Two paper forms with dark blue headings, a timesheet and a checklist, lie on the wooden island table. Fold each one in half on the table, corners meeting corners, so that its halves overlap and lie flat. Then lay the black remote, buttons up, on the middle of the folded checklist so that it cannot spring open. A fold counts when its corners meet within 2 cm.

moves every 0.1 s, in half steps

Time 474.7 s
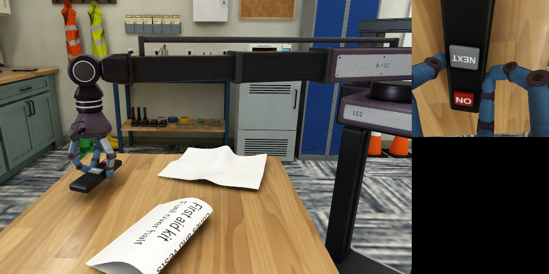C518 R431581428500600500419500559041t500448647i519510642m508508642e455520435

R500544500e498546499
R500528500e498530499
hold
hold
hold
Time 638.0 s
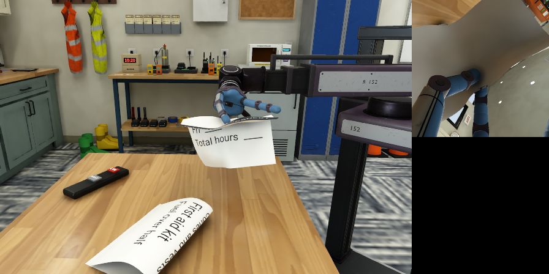C518 R515550426494529404525408471072t500491647i599557626m492506648e543533486

R500544500e499550502
R500526500
hold
hold
hold
hold
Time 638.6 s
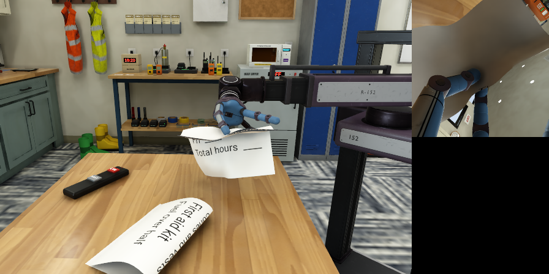C518 R515556426494527404525407472072t500491647i599557626m492506648e543539486

R498508504504500500500
R498514508507500499500
R499524515512500499500
R500530521516498499500
R500532525516498499500
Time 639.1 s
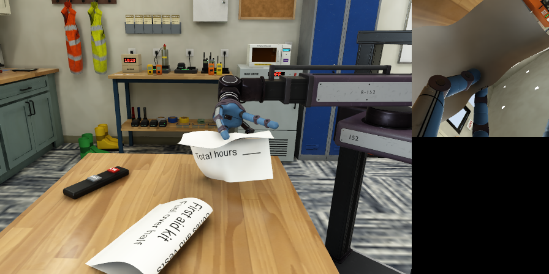C518 R515560429495535406525410465072t500491647i599557626m492506648e543539487

R500532530516500499500
R501530532516500499500
R503528533516500499500
R503528533514500499500
R501526532513500500500
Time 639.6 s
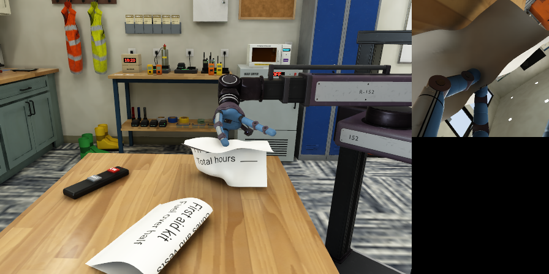C518 R515567436495545411524414455073t500491647i599557626m492506648e543539491

R501522528513500500500
R500518521509500500500
R501512512
R500506504503500499500
R499502502
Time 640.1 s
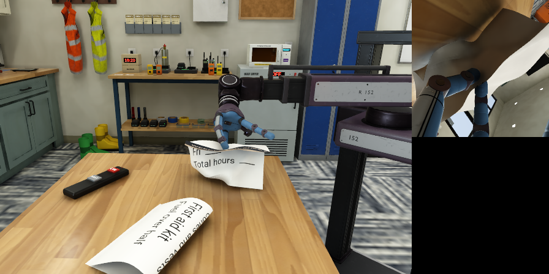C518 R515570440495550413524416451073t500491647i599557626m491506648e543539493

hold
hold
hold
hold
R500492500e500490500
R500476500e500476500
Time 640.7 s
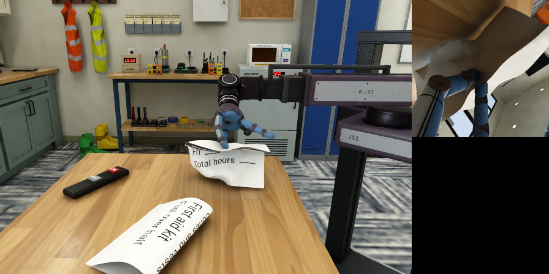C518 R515569440495550414524417450073t500491647i599557626m492506648e543539493

R500462500e500460500
R500456500e500456500
R500466500e500466500
hold
hold
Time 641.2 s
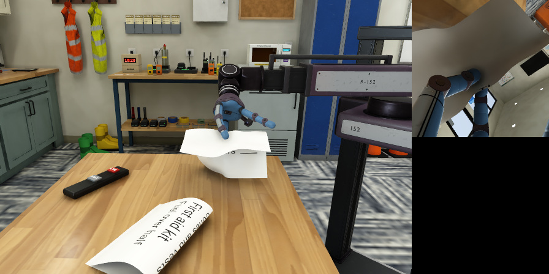C518 R515562440495550414524417450072t500492647i599557626m492506648e543531493

hold
hold
hold
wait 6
R500498500
R500488500e500488500
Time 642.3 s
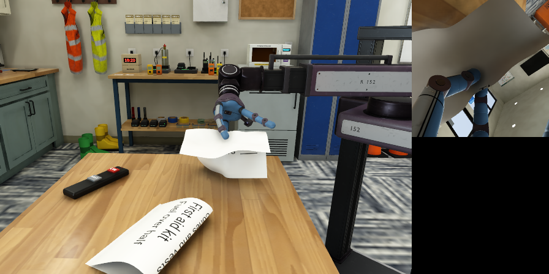C518 R515562440495550414524417450072t500492647i599557626m492506648e543532493

R500474500e500472500
R500456500e500458500
R500440500e501450503
R500432500e501446503
R500434500e501446503
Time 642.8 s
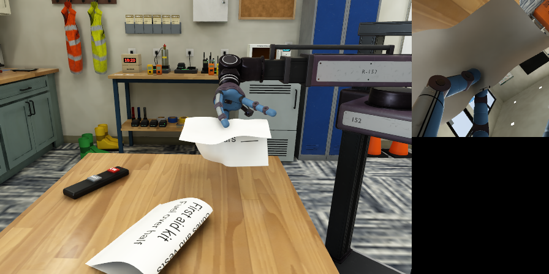C518 R515553440495549413524416451072t500492647i599557626m492506648e543523493

R500438500e502446501
R500440500e500446500
R500440500e500446500
R500440500e500446500
R500446500e501446498
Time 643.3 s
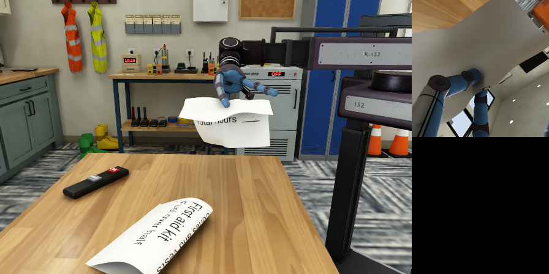C518 R515540440495549413524416452072t500492647i599557626m492506648e543510493

R500458500e500452496
hold
hold
hold
hold
hold
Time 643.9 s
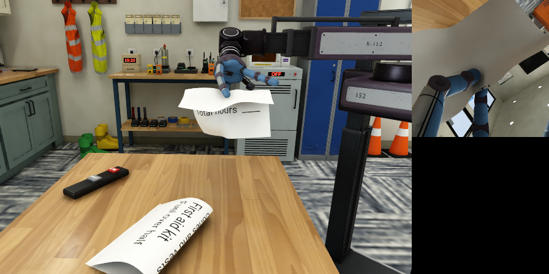C518 R515535440495550414524417450072t500492647i599557626m492506648e543504493

R500506500504494502500
R498514499509490505500
R496524498515480506500
R496532498520474506500
R496534498521470507500
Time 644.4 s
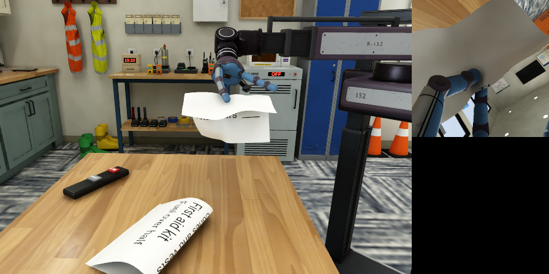C518 R515539440502556417531421447072t500492647i599557626m492506648e539504491

R496534498521468507500
R496532498520468506500
R496530498520466506500
R496526498519464503500
R496522498517464502500
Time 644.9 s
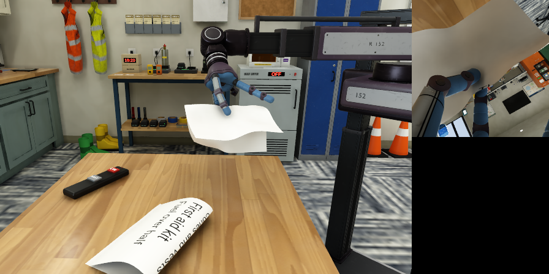C518 R515546440519568430548431446072t500491647i599557626m492506648e528504484

R496518498513464500500
R496516498512464499500
R496512498509470500500
R496508498507476499500
hold
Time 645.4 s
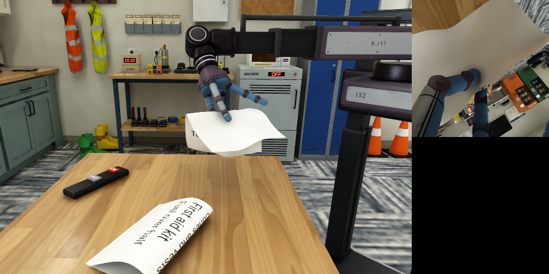C518 R515550440535574443561436454072t500491647i599557626m492506648e518504478

R500502500
hold
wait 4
Ri501501499
Ri494497506
Ri487492513
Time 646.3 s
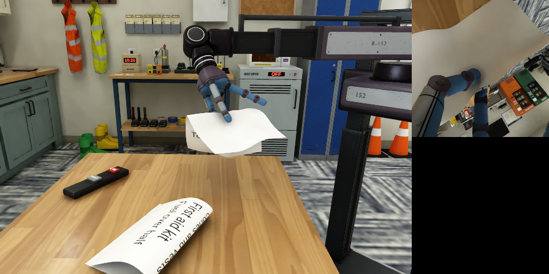C518 R515550440536575444562436455071t500491647i596556628m492506648e517504477

Ri486492513
Ri486492512
Ri489494508
hold
hold
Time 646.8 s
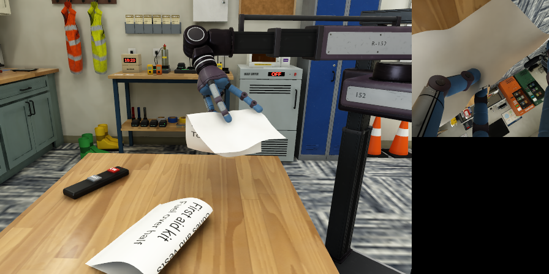C518 R515550440536575444562436455057t500491647i579546643m492506648e517504477

Ri496498502
hold
Ri496498502
Ri496498501
hold
Ri497498501
Ri497498501
R500500500498500499500i497498501
R500494504494504499500
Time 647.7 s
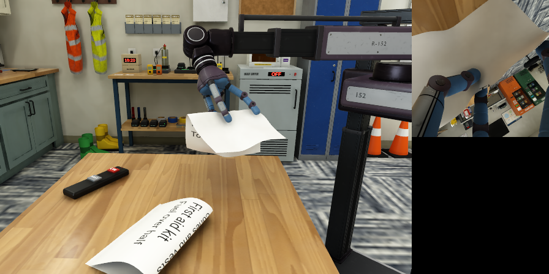C518 R515550440536574444562435455050t500491647i570541647m492506648e517504477

R501486512490510497500
R503474520482520495500
R503464524476526494500
R504456527472530492500
R503450529469530490500
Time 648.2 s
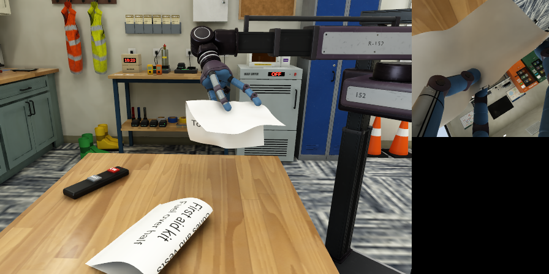C518 R515543444528563428551426456050t500491647i570540647m492506648e522504487

R505446530468528488500
R505442530468526488500
R503438529466524487500
R504434527465524488500
R503428529463520489500
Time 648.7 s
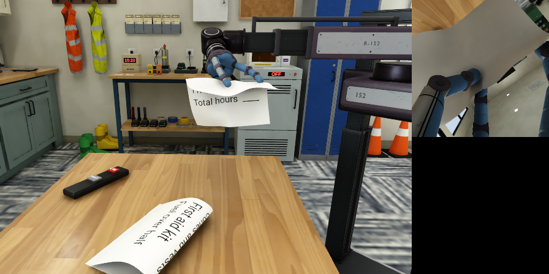C518 R516529450517540410537413468050t500491647i570540647m492506648e529504502

R503424529461518493500
R502420526459514496500
R503418524458512503500
R503416524457510504500
R503416524456510506500
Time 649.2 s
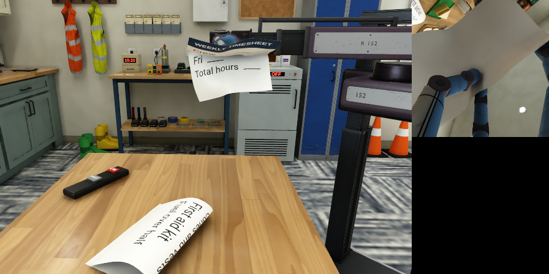C518 R516510455507510401535406493050t500491647i570540647m492506648e536504511

R502414526457508504500
R503414524457508504500
R501412523459508505500
R502416522459510505500
R501428519466508505500
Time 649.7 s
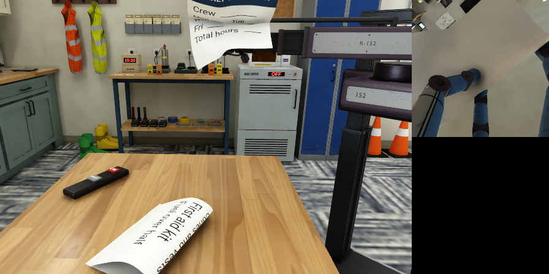C518 R516491461501479402539410520050t500491647i570540647m492506648e540504515

R501446514473506504500
R500466509483502502500
hold
R500496500
hold
hold
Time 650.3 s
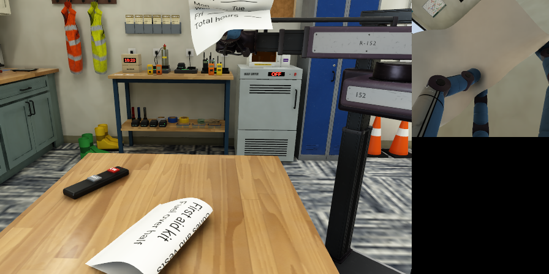C518 R517485462499469405541413528050t500491647i570540647m492506648e541504515

hold
R500506500e503506499
R500514500e503514499
R500524500e502526501
R500534500e502534501
R500544500e502544501
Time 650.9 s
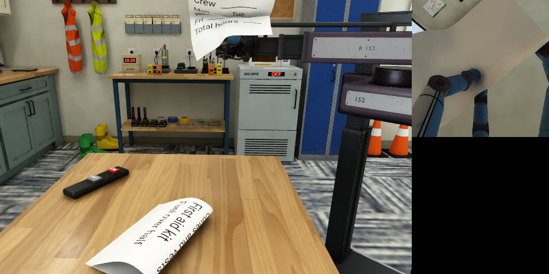C518 R517490462499469405541413528050t500491647i570540647m492506648e541508515

R500554500e502550501
R500562500e502554501
R500568500e501554503
R500566500e502554501
R500562500e502554501
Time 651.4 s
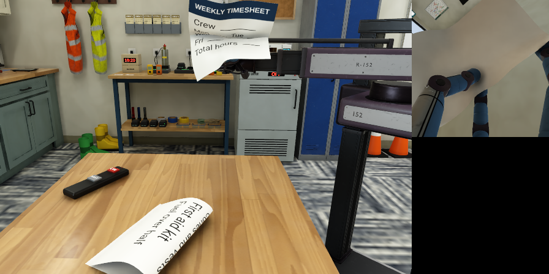C518 R517503462499471404541413526050t500491647i570540647m492506648e541519516

R500562500e502554501
R500560500e502554501
R500560500e502554501
R500560500e500554500
R500560500e500554500
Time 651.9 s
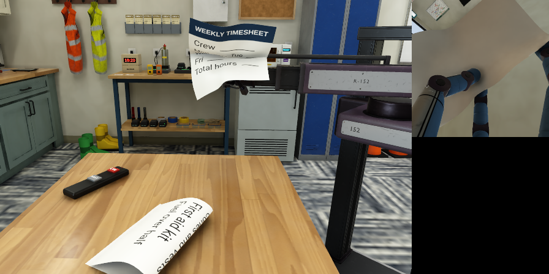C518 R517515462499471404541413526050t500491647i570540647m492506648e541532516

R500560500e501554498
R500560500e501554498
R500560500e501554498
R501558498e501554498
R501560498e502554501
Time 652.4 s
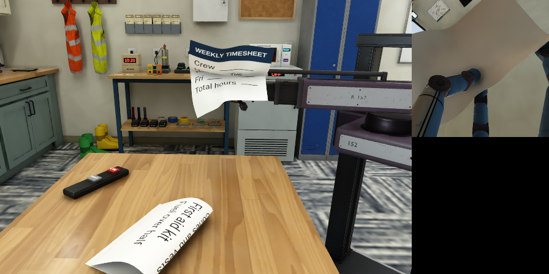C518 R517528462499471404541413527050t500491647i570540647m492506648e541544516

R500560500e500554500
R500560500e500554500
R500560500e500554500
R500558500e500554500
R500560500e500554500
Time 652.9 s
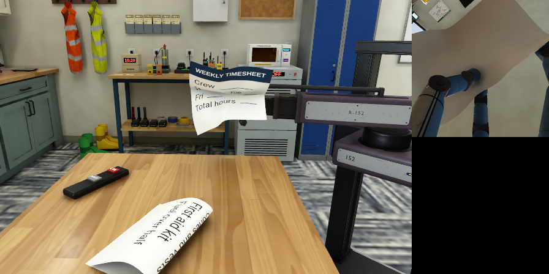C518 R517540462499471404541413527050t500491647i570540647m492506648e542557516

R500560500e500554500
R500560500e500554500
R500554500e501554498
R500546500e501554498
R498534499e501542498
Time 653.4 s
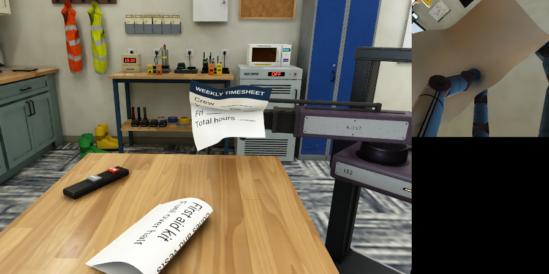C518 R517552462500469405541413528050t500491647i570540647m492506648e541569516

R500522500e501526498
hold
hold
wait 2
R500506500504502500500
R498516499508502502500
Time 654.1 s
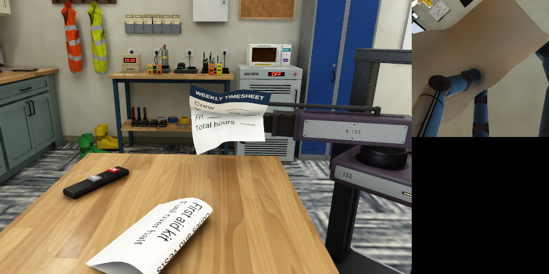C518 R517554462499470405541413527050t500491647i570540647m492506648e542573515

R498526499514504503500
R500534500516504504500
R502536505519504503500
R502536513519502503500
R500532522517502502500
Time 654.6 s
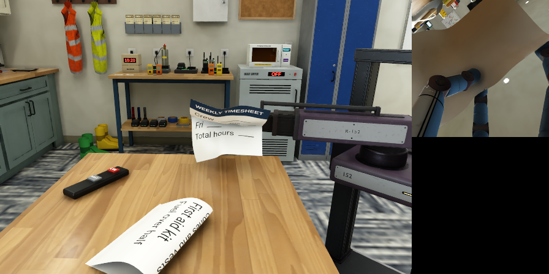C518 R517562463497482402544411515050t500491647i570540647m492506648e543573517

R500528530513502500500
R501526532512502499500
R503526533512502499500
R501526532513502500500
R502524530512502499500
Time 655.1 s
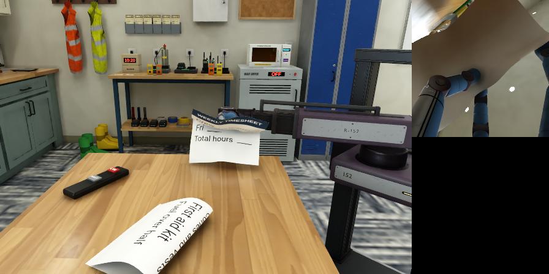C518 R517568471496492400544410505050t500491647i570540647m492506648e544573524

R501520528510502498500
R500516521507502499500
R501510512
hold
hold
R500502500500500500500
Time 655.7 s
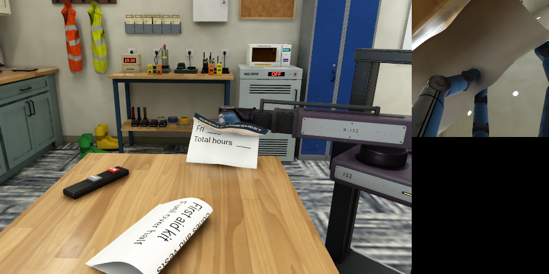C518 R517570474495496400543410501050t500491647i570540647m492506648e544573527

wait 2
R500500500
hold
R500504504503500499500
R501514512506500497500
R501524519512502495500
R501528523513502493500
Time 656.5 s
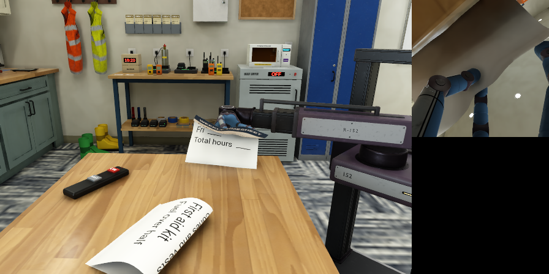C518 R517573476494500400542409498050t500491647i570540647m492506648e545573529

R502530522514502491500
R501532519515502488500
R501534514516502486500
R500536513516502486500
R499530511515500490500
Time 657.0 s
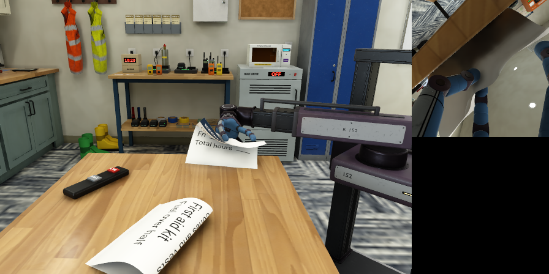C518 R518580480493512401534407486050t500491647i570540647m492506648e545573532

R499518506508500493500
hold
hold
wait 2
R500496500
R500484500e500484500
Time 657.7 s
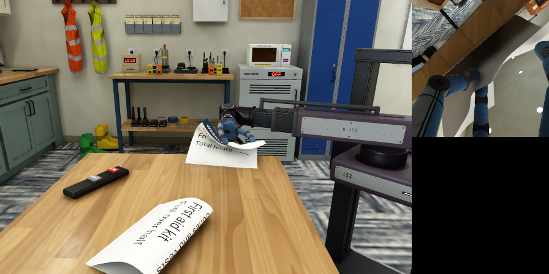C518 R518582481494515401531406483050t500491647i570540647m492506648e545573532

R500466500e500466500
R500450500e500452500
R500444500e500446500
R500448500e500448500
R500464500e500462500
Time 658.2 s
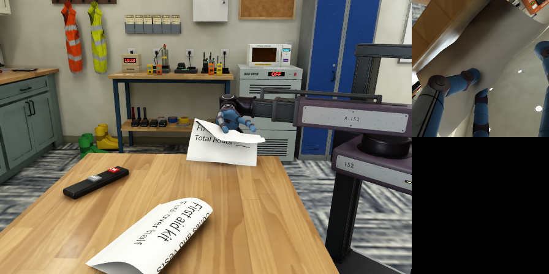C518 R518572481494516401531406483050t500491647i570540647m492506648e545563532

Re500482500
hold
hold
hold
R501522498512500499500
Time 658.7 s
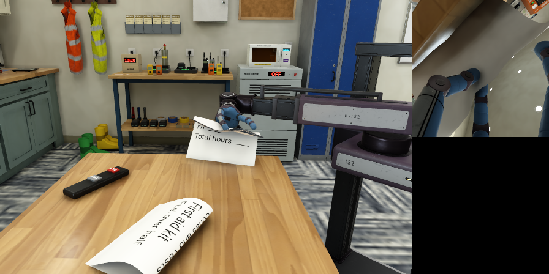C518 R518571481494516401531406483050t500491647i570540647m492506648e545561532

R500544496524502497500
R500562496531502496500
R500562496531502496500
R501546498522500496500
R501524498513500498500
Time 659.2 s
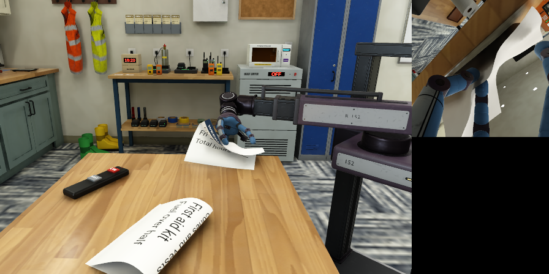C518 R518582480494535406528411465051t500490647i570540647m493506648e545561529

hold
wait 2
R500498500
R500488500e500488500
R500472500e500472500
R500454500e500456500
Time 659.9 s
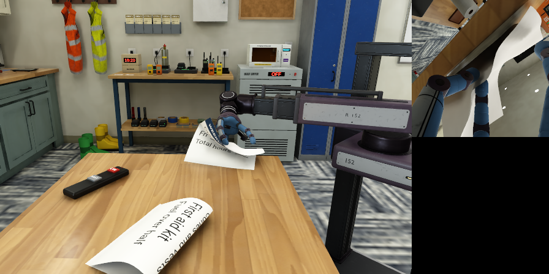C518 R518581480494536407528411464051t500490647i570540647m493506648e545559529

R500446500e500448500
R500446500e501446498
R500458500e501456498
R500476500e501476498
hold
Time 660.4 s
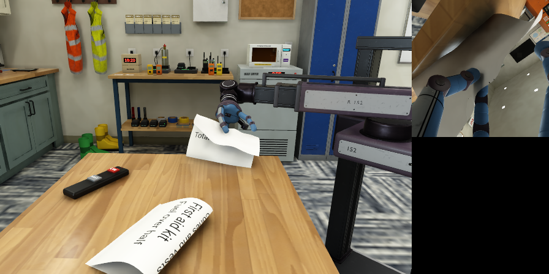C518 R518571480494536407527411464050t500491647i570540647m493506648e545549529

hold
hold
R499522497512500499500
R498544495524500497500
R497562492534502495500
R499562493535502494500
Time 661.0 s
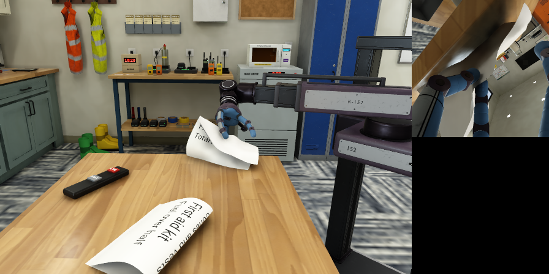C518 R518577479494546411526415454050t500491647i570540647m493506647e545549526

R500544496525502495500
hold
R500508500
hold
hold
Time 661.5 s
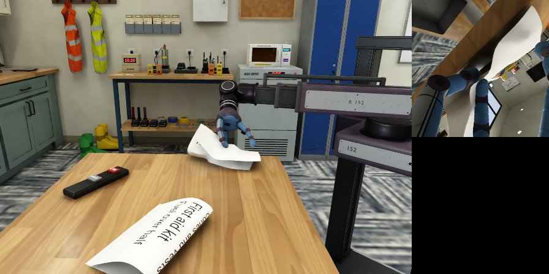C518 R518583479494556417524420445051t500490648i570540647m493506647e545549523

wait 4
R500496500
R500488500e498488499
R500474500e498474499
R500460500e498460499
R500446500e497452501
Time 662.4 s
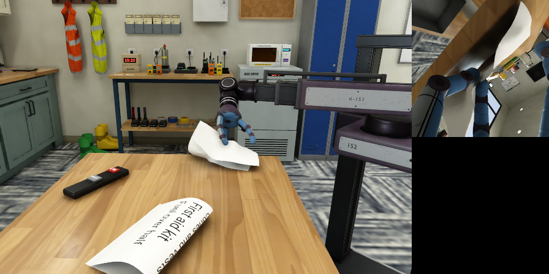C518 R518579479494556417524420445050t500490647i570540647m493506647e545545523

R500436500e498446504
R500434500e498446504
R498436499e499446502
R498440499e498446499
R500440500e498446499
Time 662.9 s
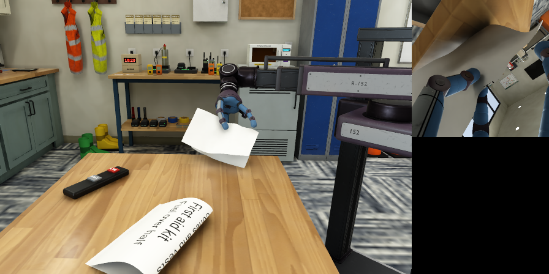C518 R518566479494554416524419446050t500491647i570540647m492506648e545533523

R500440500e500446500
R500440500e500446500
R500438500e500446500
R500440500e500446500
R500440500e500446500
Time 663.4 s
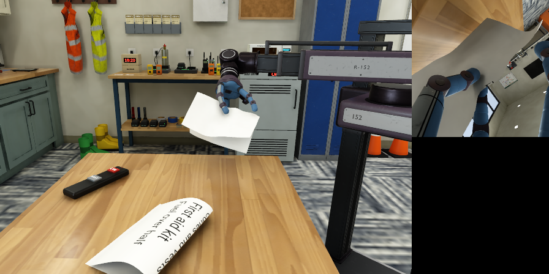C518 R518554479494554416524419446050t500491647i570540647m492506648e545520523

R500442500e500446500
R500442500e500446500
R500448500e499446497
R500458500e500452496
R501474498e499468497
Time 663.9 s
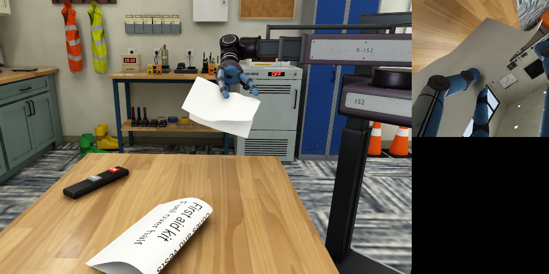C518 R518542479494555417524420445050t500491647i570540647m492506648e545508523

R501488498e499486497
hold
R500500500
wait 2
R500496487498496499500
R501492469495494497500
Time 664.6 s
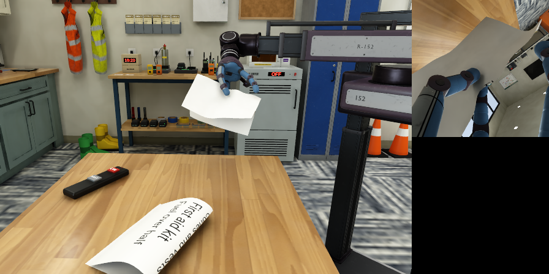C518 R518540478496555417524420445050t500491647i570540647m492506648e545506522

R499484445492490494500
R501480430489488492500
R501474421487486491500
R500472419485486490500
R500470419485486490500
